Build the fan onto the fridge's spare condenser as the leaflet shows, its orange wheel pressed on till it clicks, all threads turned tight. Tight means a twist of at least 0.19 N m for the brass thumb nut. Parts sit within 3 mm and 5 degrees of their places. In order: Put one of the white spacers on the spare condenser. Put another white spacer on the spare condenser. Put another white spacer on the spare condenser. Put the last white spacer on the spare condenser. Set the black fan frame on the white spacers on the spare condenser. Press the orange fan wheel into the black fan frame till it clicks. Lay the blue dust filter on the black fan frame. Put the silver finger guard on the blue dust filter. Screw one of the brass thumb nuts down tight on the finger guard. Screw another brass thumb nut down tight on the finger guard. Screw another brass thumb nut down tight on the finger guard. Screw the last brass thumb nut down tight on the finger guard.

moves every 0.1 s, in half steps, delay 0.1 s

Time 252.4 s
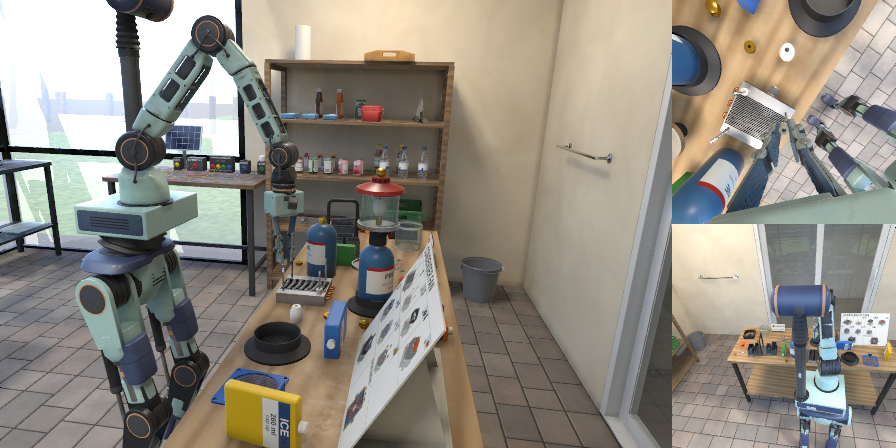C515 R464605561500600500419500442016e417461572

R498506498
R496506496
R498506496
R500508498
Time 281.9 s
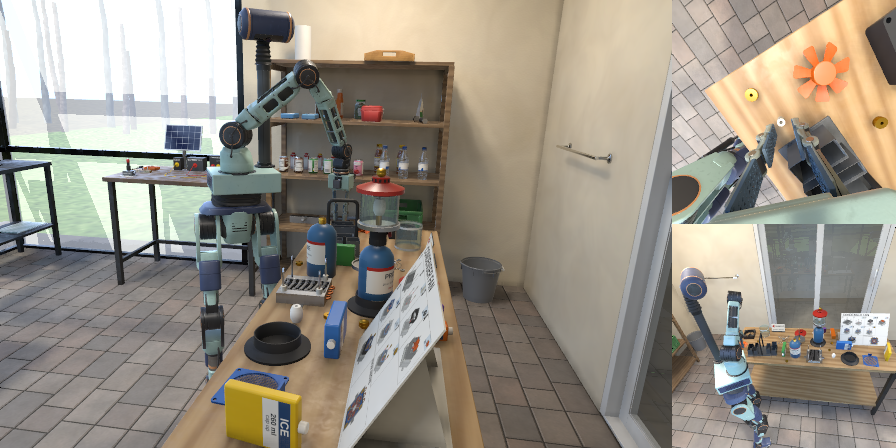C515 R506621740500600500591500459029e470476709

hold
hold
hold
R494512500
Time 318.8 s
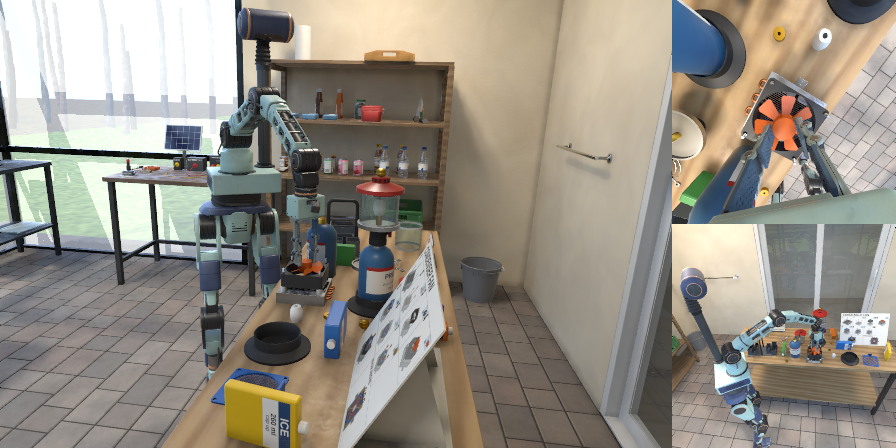C515 R479609571501600500419501441037e440501640

R500510500
R500510500
R500512500
R500512500
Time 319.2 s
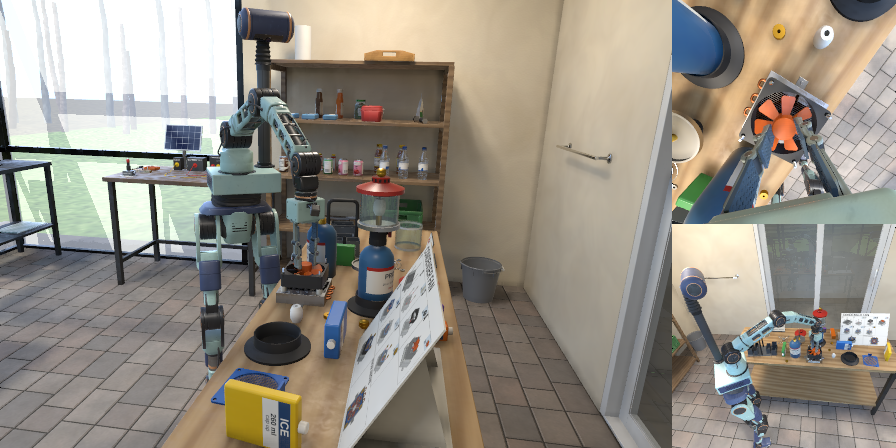C515 R479612571501600500419501441037e440502639

R500512500
R500510500
R500510500
R500510500
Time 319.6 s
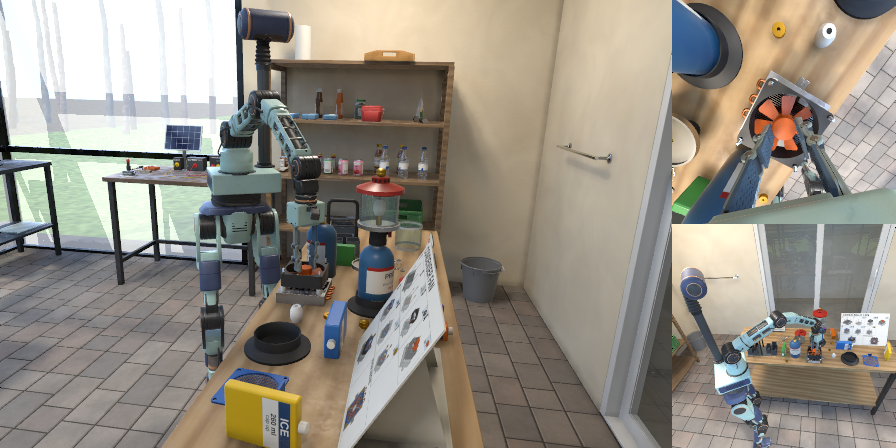C515 R479614571501600500419501441037e440504639

R500508500
hold
R500504500500500500500
hold
hold
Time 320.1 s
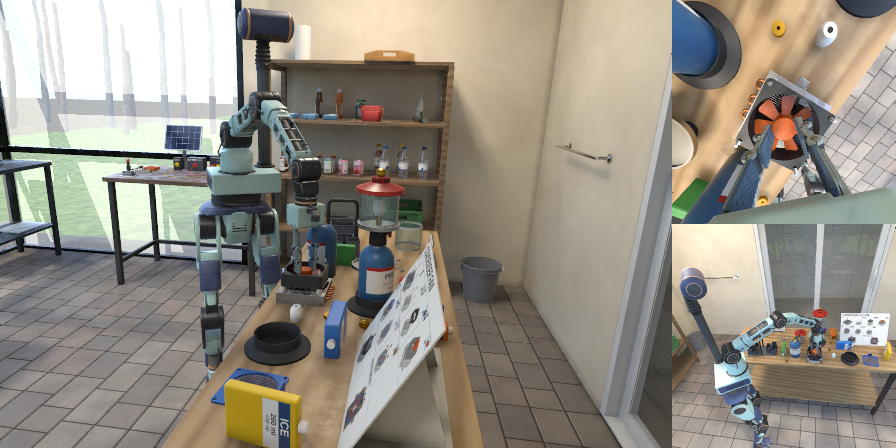C515 R479615571500600500419500441037e441505639

R500508500
R500512500
R500516500
R500522500
R500528502
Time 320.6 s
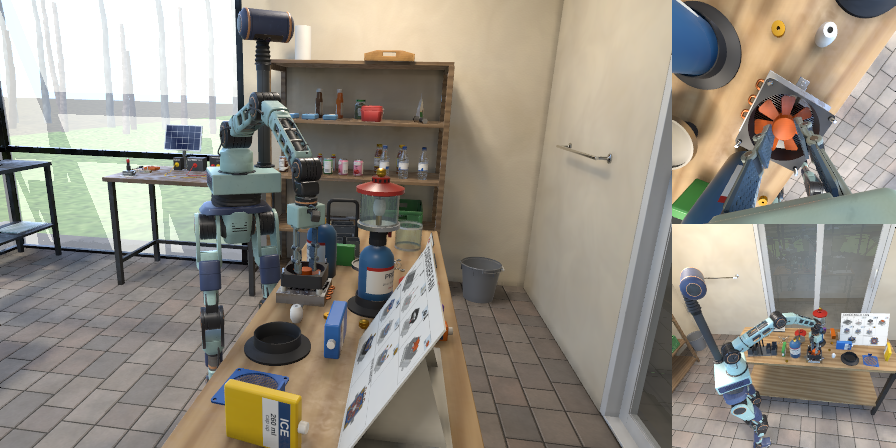C515 R479615571500600500419500441037e441505639

R500532502
hold
hold
hold
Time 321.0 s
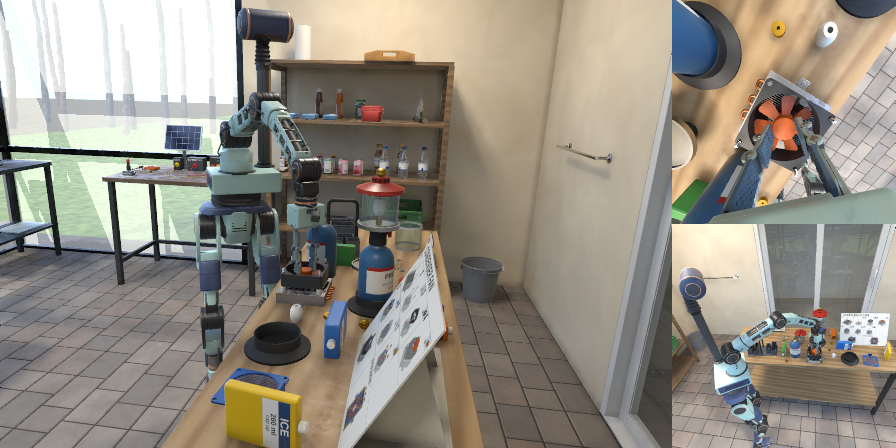C515 R479616571500600499419500441037e441506638

R500522500
R500512500
R500508500
R500504500502500500513
R500502500
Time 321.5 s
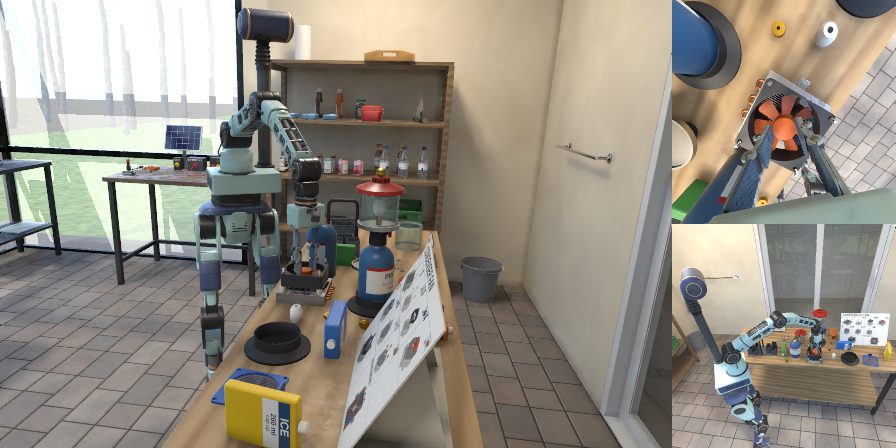C515 R479616571500600500419500441037e441505639

hold
R500502500500500500500
hold
hold
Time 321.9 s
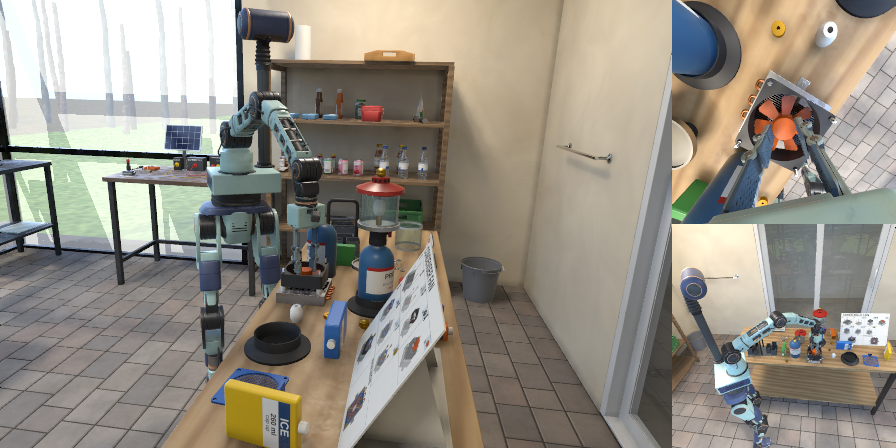C515 R479616571500600499419500441039e441505639

hold
hold
hold
hold
R500488500
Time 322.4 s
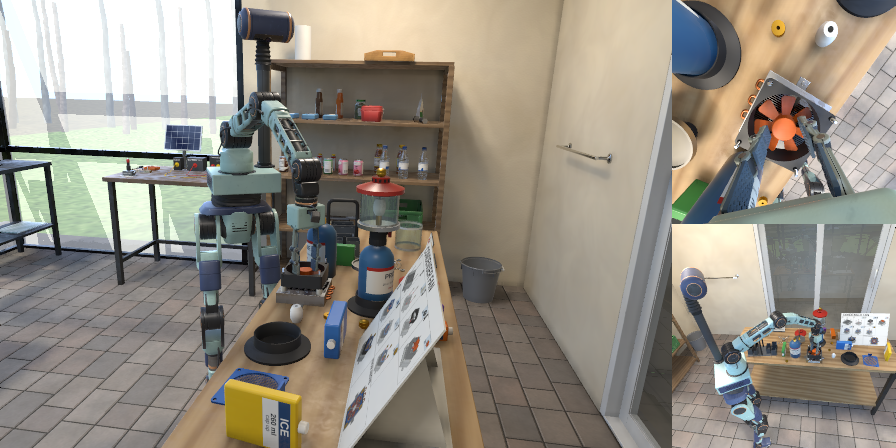C515 R479616571500600500419500441050e441505639

R500472500
R500450502
R500438502
R500446500
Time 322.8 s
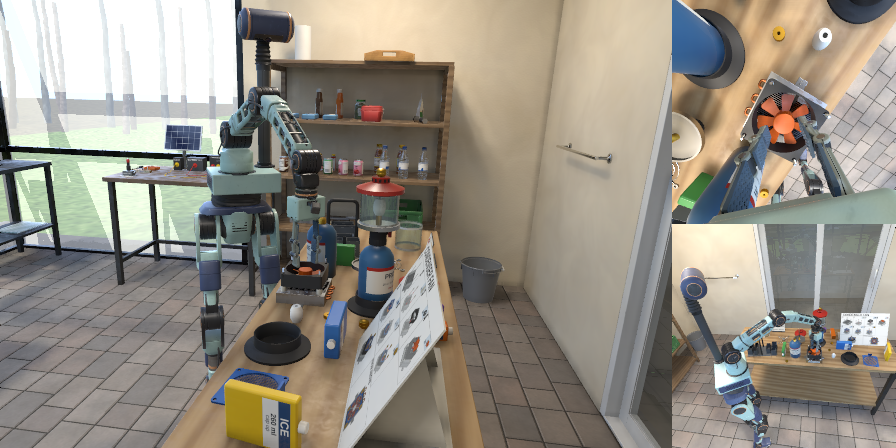C515 R479608571500600500419500441050e440501640

R500464500
R500484498
R500496500
R500500500
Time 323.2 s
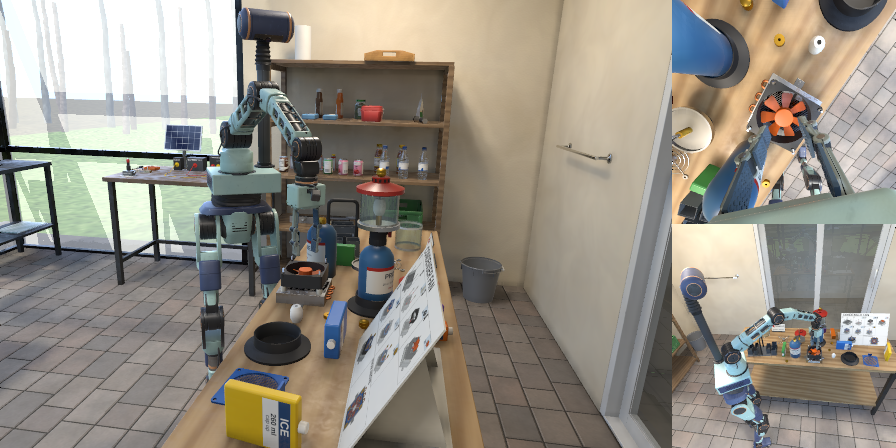C515 R479601571500600500419500441050e439497642

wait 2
B503498500
B510494500
B517490500
B524487501
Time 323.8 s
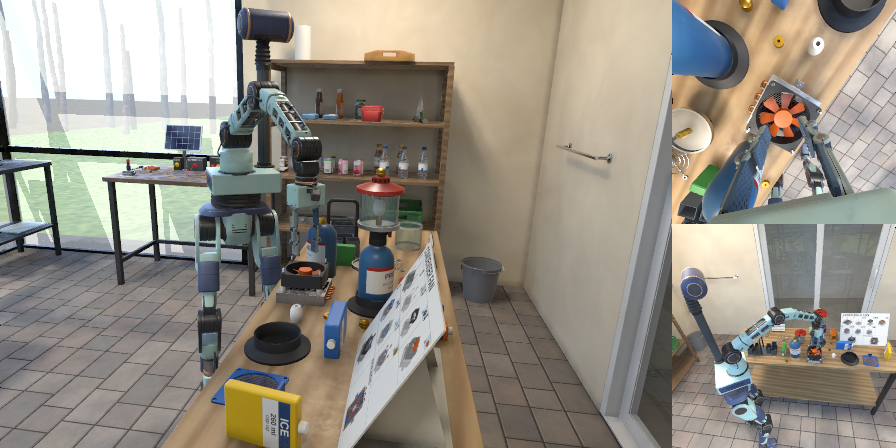C515 R479601569500600500419500441050e439497640

B530483501
B536479501
B541476501
B547473501
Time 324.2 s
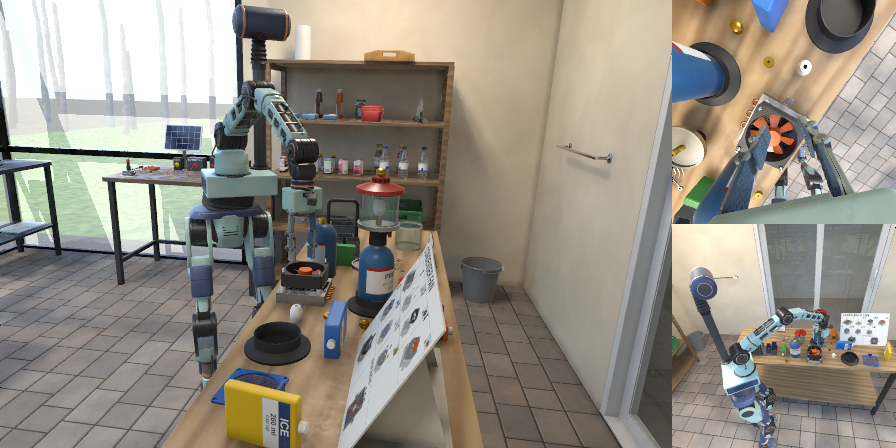C515 R476601555500600500419500441050e436497625

B551471501
B555469501
B556468502
B558467502
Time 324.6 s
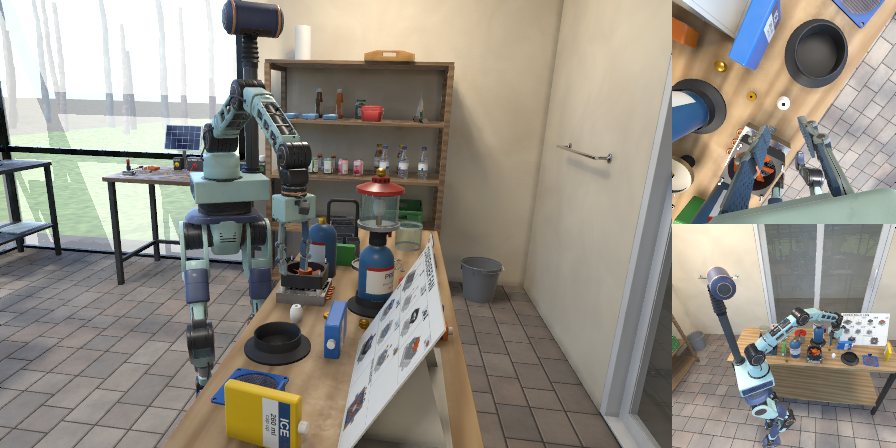C515 R473601530500600500419500441050e432497600

B559466501
B561465501
B562465502
B561465502
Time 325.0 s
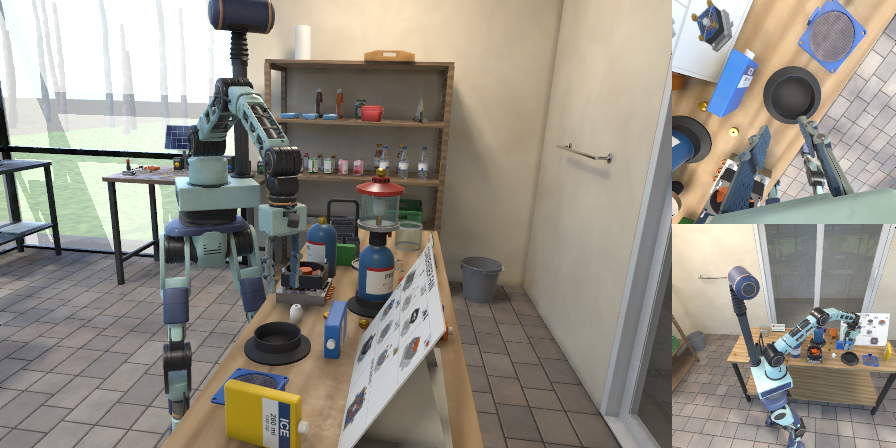C515 R468601501500600500420500441050e428497571

B558466501
B555469501
B551471501
B547473501
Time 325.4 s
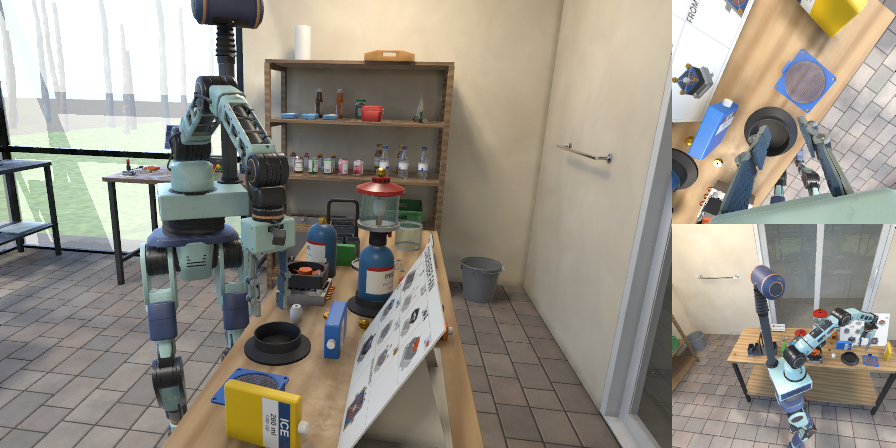C515 R464601471500600500420500440050e423497541

B543475501
B538478501
B532482501
B525486501
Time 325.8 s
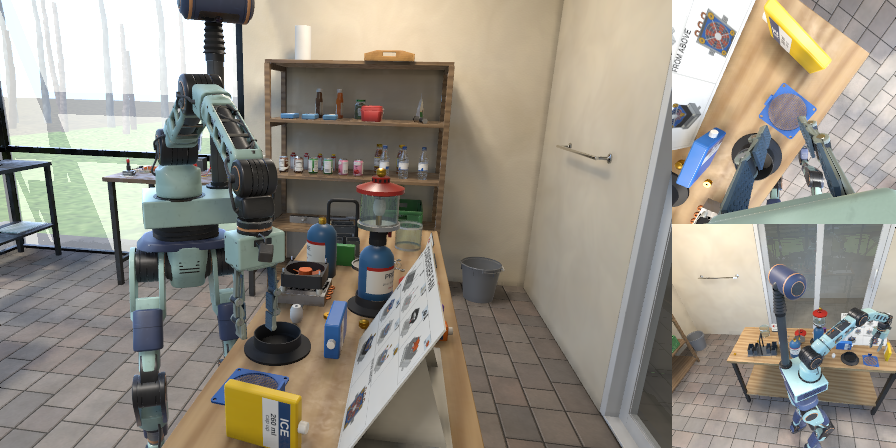C515 R461601449500600500420500440050e420497520

B519489501
B513493500
hold
hold
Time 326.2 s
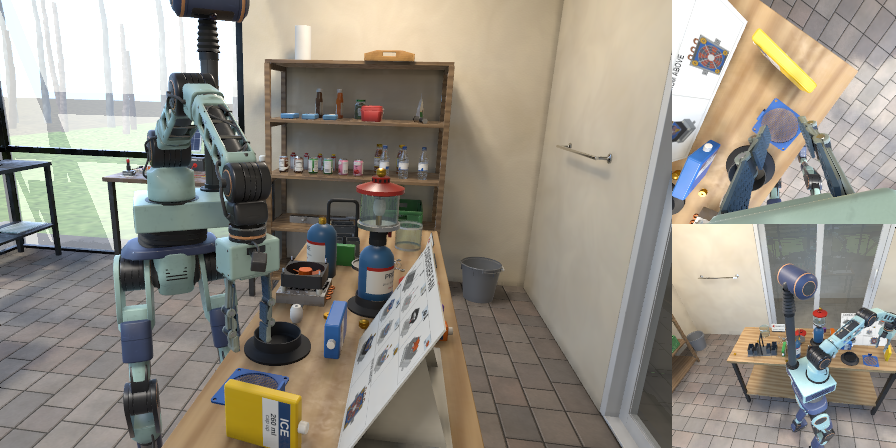C515 R460601439500600500420500440050e419497510

hold
hold
hold
hold
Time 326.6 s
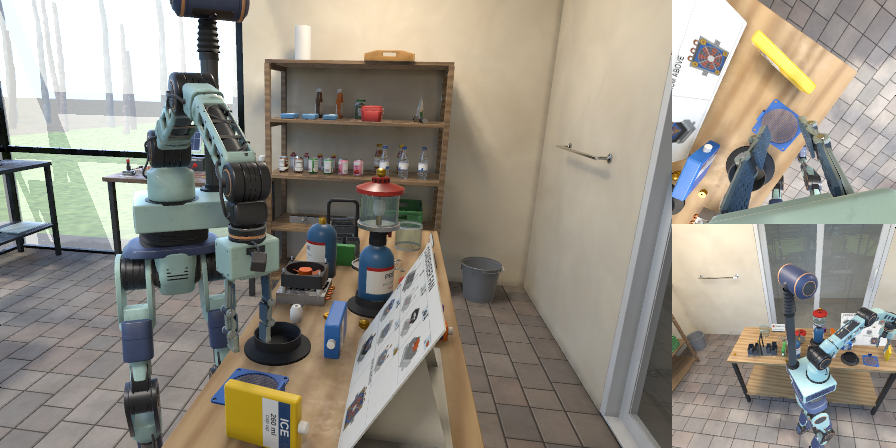C515 R460601440500600500420500440050e419497510

R500488500500502500500
R504480502500508500476
R514492508500524500500
R524516514500542500500
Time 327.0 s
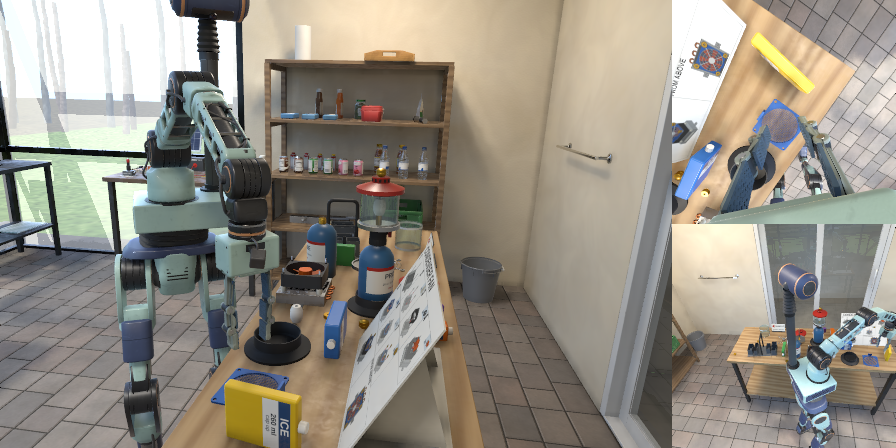C515 R460599440500600500419500442049e419496510

R530538516500556500500
R534548518500562500500
R534550520500564500500
R534548520500562500500
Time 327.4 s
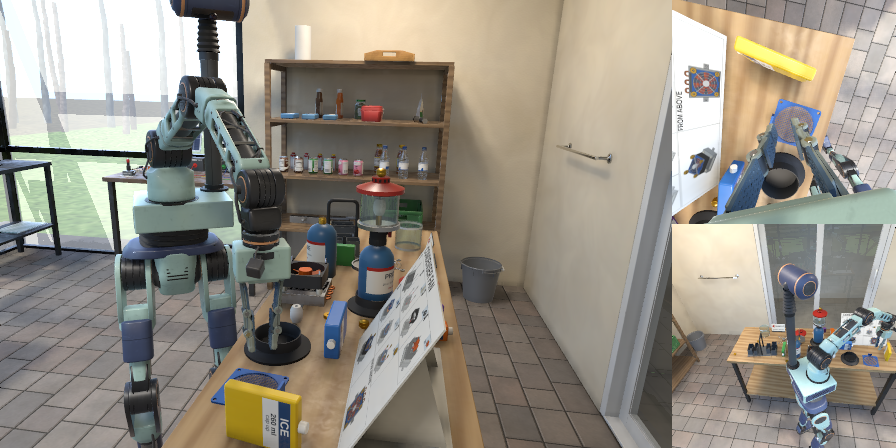C515 R467606443500600500403500477026e425500512

R532546520500560500500
R528542516498550500500
R518536508498532500500
R506530504500514500500
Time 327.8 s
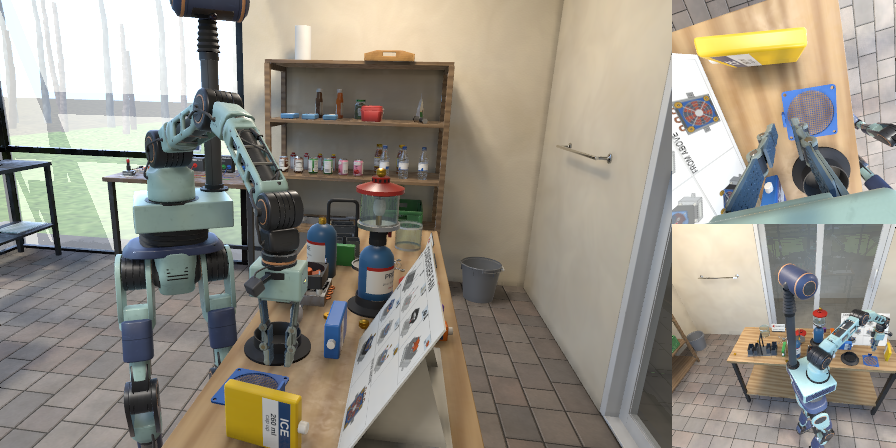C515 R473616447500600500402500521026e432506514

R500516502500504498500
R500506500
hold
hold
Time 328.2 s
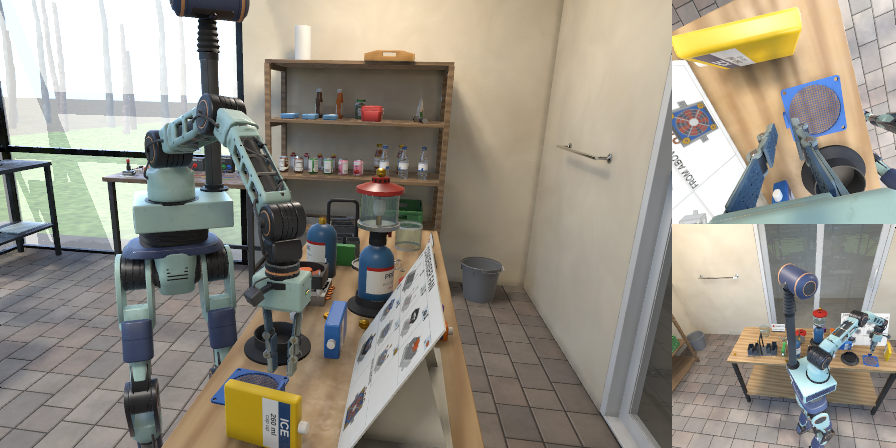C515 R474620448500600500404500527026e433508513

hold
hold
R498514502
R496530504
R494546504
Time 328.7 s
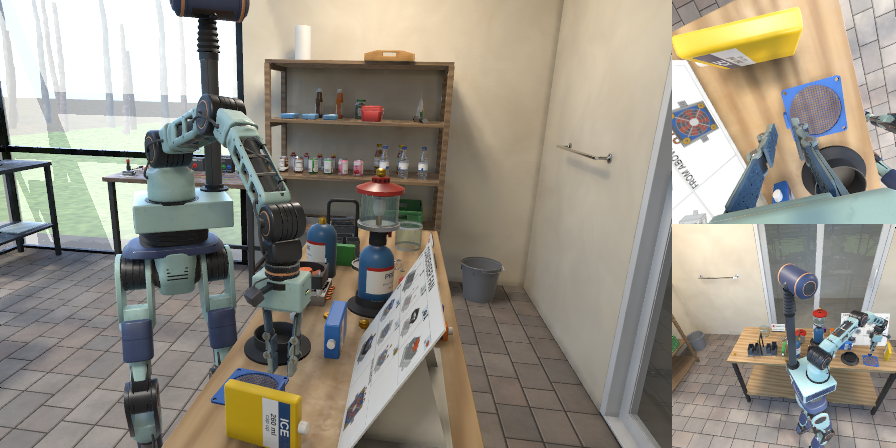C515 R474621448500600500404500527026e433509513

R496548500
R498540500
R500522500
R500508500
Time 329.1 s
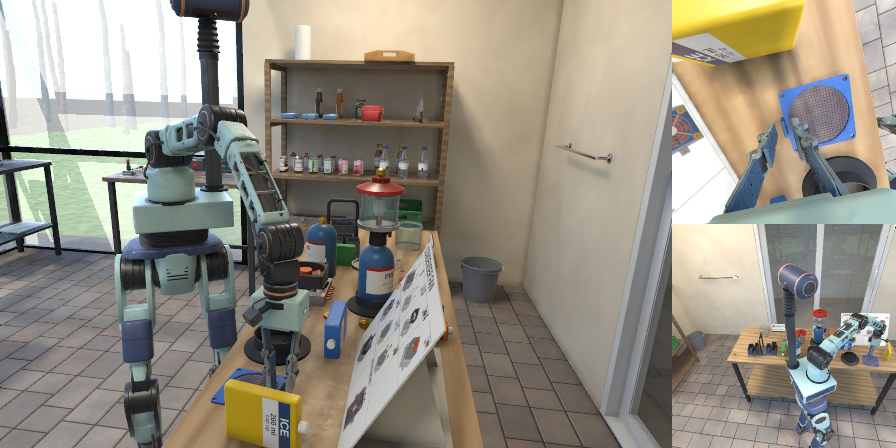C515 R473630448500600500404500527026e434515512

hold
R500500500500500500474
hold
hold
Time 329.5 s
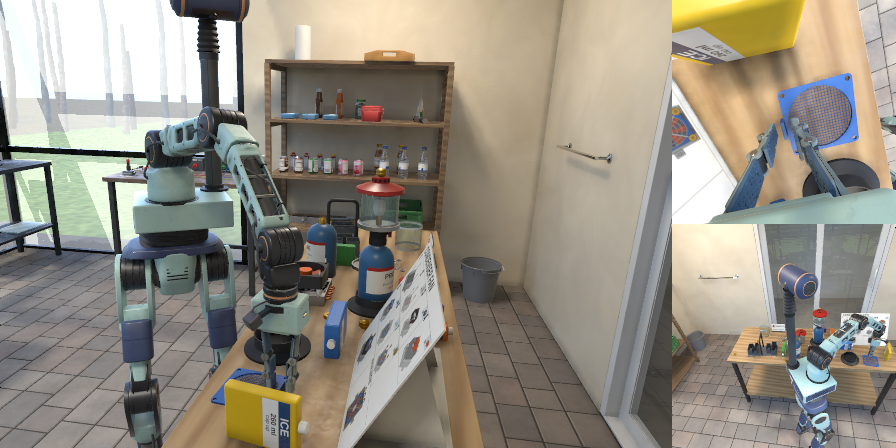C515 R473632448500600500404500527023e434515512

hold
hold
hold
hold
